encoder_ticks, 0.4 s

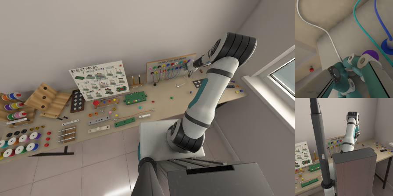R joints 30 41 96 55 26 -88, 687 -256 138, 55 10 -83, 82 16 56, 34, tips 0 28 100, 8 0 144, 14 18 147, -15 18 148, -7 -1 143. Torso joints 709. Base. Camera 8 180 837, 48 -4 -88, -8 -100 0
2390,2512,3145,2673,2349,1051,34,0,28,100,8,0,144,14,18,147,-15,18,148,-7,-1,143,709,0,0,2048

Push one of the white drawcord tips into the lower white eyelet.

2390,2511,3144,2672,2349,1053,38,0,28,101,20,-4,145,15,21,147,-15,22,147,-18,-5,144,709,0,0,2048
